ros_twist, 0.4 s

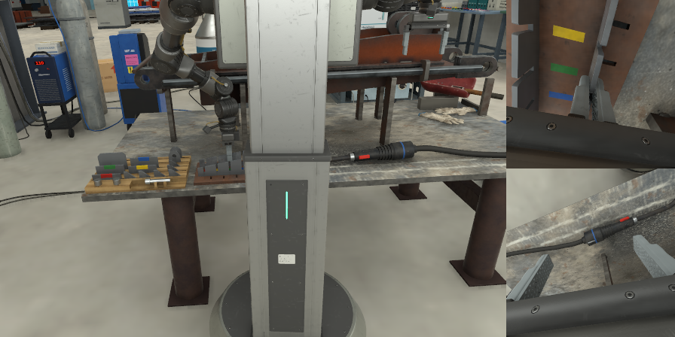R 356 -462 463, 0 0 -100, 0 100 0, 110. L 402 231 51, 0 0 -100, 99 13 0, 6. Base. Camera -1046 3 678, 90 8 -42, 8 -100 -4

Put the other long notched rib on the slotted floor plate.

right_twist: {linear: {x: 0.000, y: 0.000, z: 0.000}, angular: {x: 0.00, y: 0.00, z: 0.00}}
right_gripper: {position: 0.110}
left_twist: {linear: {x: 0.000, y: 0.000, z: -0.002}, angular: {x: 0.00, y: 0.00, z: 0.00}}
left_gripper: {position: 0.022}
cmd_vel: {linear: {x: 0.000, y: 0.000}, angular: {z: 0.000}}
